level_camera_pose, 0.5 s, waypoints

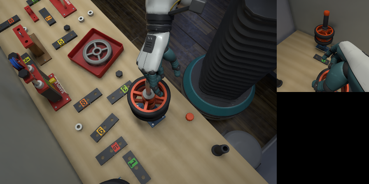R 44 467 206, 39 86 -33, -66 0 -75, 39, tips 15 10 124, 15 84 126, 6 43 74, -10 41 66, -22 39 59. Base. Camera 1626, -7 93 36, 100 8 0
R511617301539586467434500425039t500500500i500500500m500500500r500500500l500500500 B500500500

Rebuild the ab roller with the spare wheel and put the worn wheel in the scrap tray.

R545643282547586480462500408039
